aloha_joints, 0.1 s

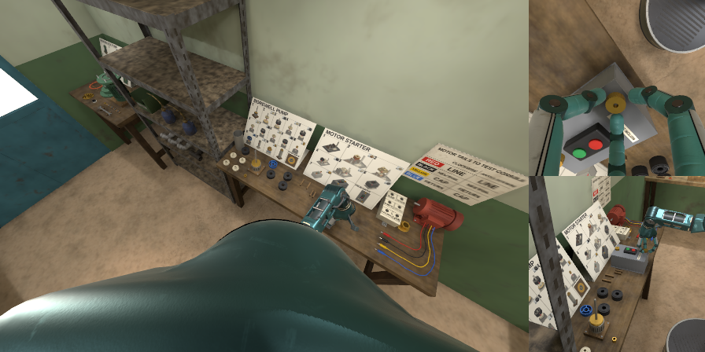R joints 30 17 74 -36 -73 -115, 416 -266 100, -2 1 -100, 1 100 1, 32, tips 0 -24 153, 21 12 152, -21 12 152. Torso joints 827. Base. Camera 97 11 926, 51 9 -85, 17 -99 0
[0.527, 0.291, 1.289, -0.620, -1.269, -2.003, 0.22, 0.000, -0.024, 0.153, 0.021, 0.012, 0.152, -0.021, 0.012, 0.152, 0.827, 0.000, 0.000, 0.000]

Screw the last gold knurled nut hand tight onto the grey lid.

[0.585, 0.211, 1.404, -0.390, -1.033, -2.507, 0.22, 0.000, -0.024, 0.153, 0.021, 0.013, 0.152, -0.020, 0.012, 0.152, 0.827, 0.000, 0.000, 0.000]
